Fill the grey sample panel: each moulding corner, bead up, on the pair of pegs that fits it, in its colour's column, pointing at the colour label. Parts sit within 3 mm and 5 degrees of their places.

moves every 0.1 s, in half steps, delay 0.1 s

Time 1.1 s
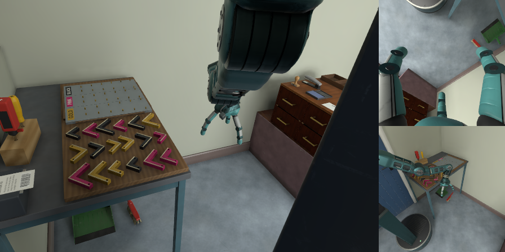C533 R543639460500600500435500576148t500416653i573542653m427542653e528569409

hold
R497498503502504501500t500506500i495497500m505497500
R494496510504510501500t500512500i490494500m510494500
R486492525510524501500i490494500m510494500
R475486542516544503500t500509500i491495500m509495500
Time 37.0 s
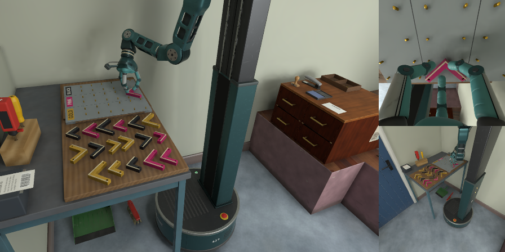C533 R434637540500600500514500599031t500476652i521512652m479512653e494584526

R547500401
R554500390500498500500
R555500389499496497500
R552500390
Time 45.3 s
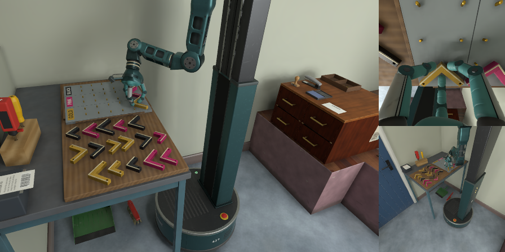C533 R443639517500600500513500599030t500477652i520511652m479512653e509587517

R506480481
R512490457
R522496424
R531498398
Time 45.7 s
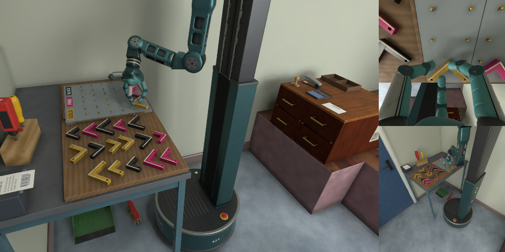C533 R446637508500600500512500599032t500476653i521512652m479512653e513587515

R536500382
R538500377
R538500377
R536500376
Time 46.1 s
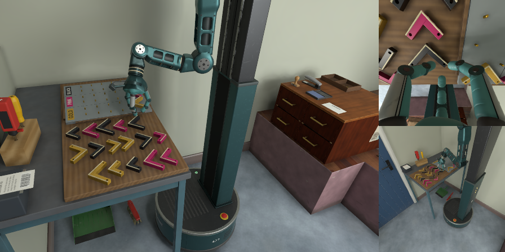C533 R454636483500600501512499599032t500476653i521512652m479512653e519587516

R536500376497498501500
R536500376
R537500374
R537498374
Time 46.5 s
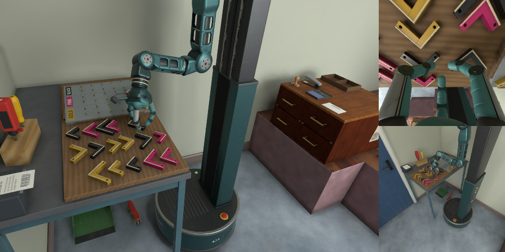C533 R461637456499600501511499599032t500476653i521512652m479512653e514587515

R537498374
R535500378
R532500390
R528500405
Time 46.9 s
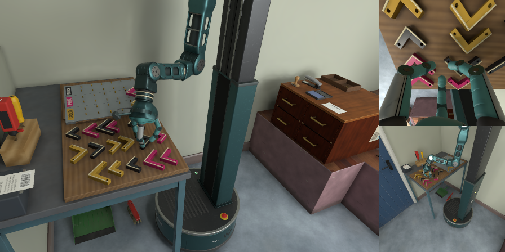C533 R469636431499600501511499599032t500476653i521512652m479512653e507586503

R520500428498500499500
R514504452
R506510476
R501512492
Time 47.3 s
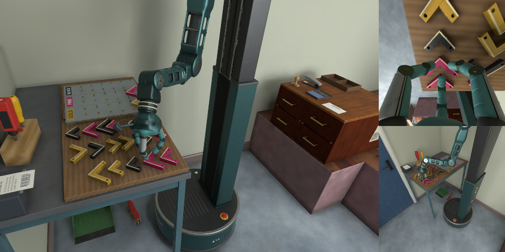C533 R472638419500600500511500599032t500476653i521512652m479512653e504584496

R500512500
R500510500
hold
R500502500
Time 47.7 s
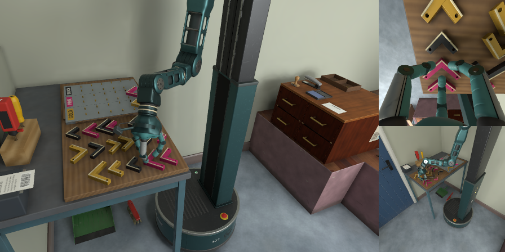C533 R472640419500600500511500599032t500476653i521512652m479512653e504584496

hold
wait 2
R498508499
R498516499t500503500i498499500m503498500
R498522499t500505500i496498500m505497500
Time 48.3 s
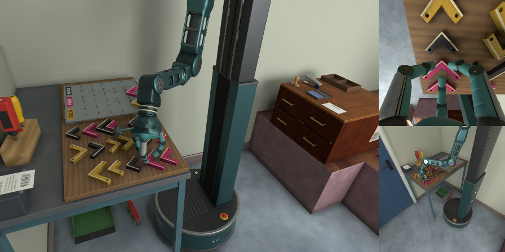C533 R472641419500600500511500599032t500476653i521512652m479512653e504584496

R498522499t500506500
R498516499t500505500i496498500m505497500
R500510500t500505500i496498500m505497500
Rt500501499i496498500m501499499
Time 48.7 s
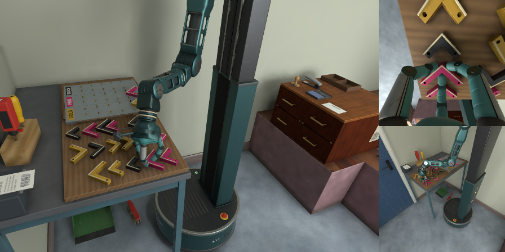C533 R472645419500600500511500599021t500482653i517510652m484509653e504584495

Rt500500499i498499500
Rt500508496i491495495m511494494
R500500500t500515493i484491490m519489489
R500492500t500515493i484491490m519489489
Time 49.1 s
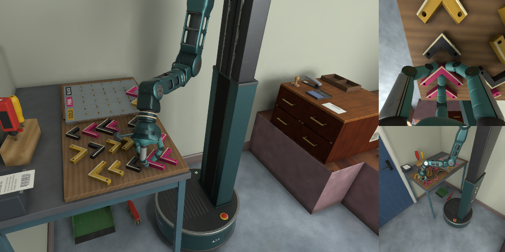C533 R472645419500600500511500599018t500483652i515509652m485509652e504584495

R500480500t500514494m518489490
R499470502
R498462506
R491464520m518489490
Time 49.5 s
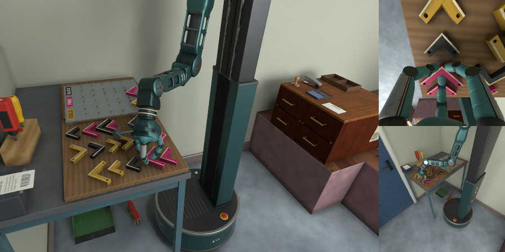C533 R472640419500600500511500599016t500484652i514508651m485509652e504584496

R483472540
R468486573
R456496601t500514493i484491491m519488489
R451500614
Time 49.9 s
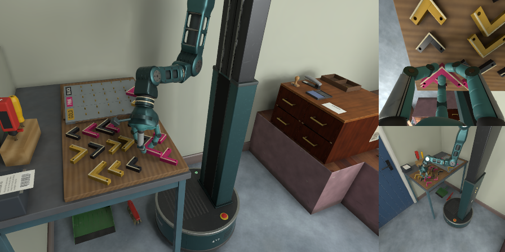C533 R467636431500600500511500599016t500484652i514508651m485509652e506586505

R449500617t500516492i482490489m521487487
R448502619t500518491i479488487m524486485
R448502619t500519490i478488486m525485484
R448502619m524485484
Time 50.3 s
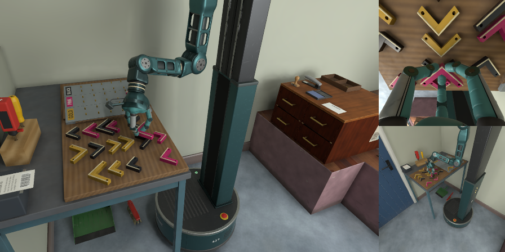C533 R456636456500600499511501599015t500485652i514508651m485508652e511587513

R448500619m524485484
R448500619
R448500619
R446502620
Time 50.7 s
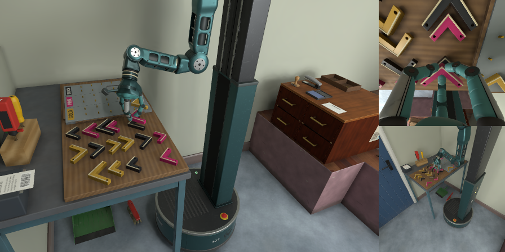C533 R445636482500600499511501599015t500485652i514508651m485508652e511587515

R446502620
R447500619
R446500620
R446500620
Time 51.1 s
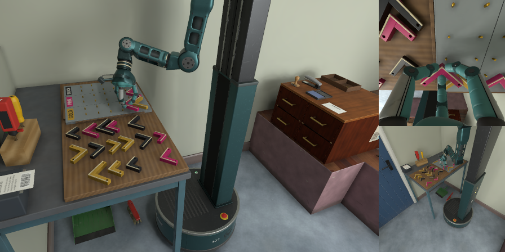C533 R434636507500600499511501599015t500485652i514508651m485508652e500586518

R449500617
R454500606
R460500592
R471500568
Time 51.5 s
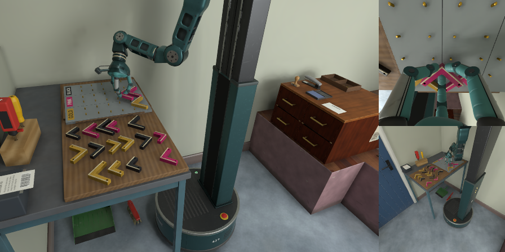C533 R424636531500600499511501599015t500485652i514508651m485508652e486581527

R480502546t500516492i481490489m521486487
R490508524t500514493i484491491m519488489
R496512509t500513494i485492492m518489490
R499512502i485492492m518488490
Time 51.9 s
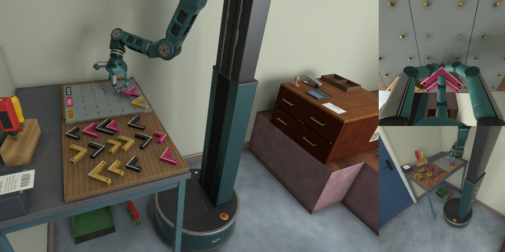C533 R420637540500600500511500599016t500484652i514508651m485508653e482579530

R498508499i485492491m518488489
Ri485492491m518488489
Ri485492491m518488489
R500500500m518488489
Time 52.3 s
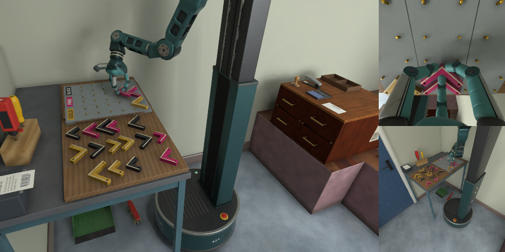C533 R420639540500600500511500599016t500484652i514508651m485508653e482579530

Ri485492492m518488489
Ri485492492m518488489
Ri485492492m518488489
Ri485492491m518488489
Ri485492491m518488489
Ri485492491m518488489
R500502500497498497500i485493492m518488489
R500504500496496494500i485493492m518488489
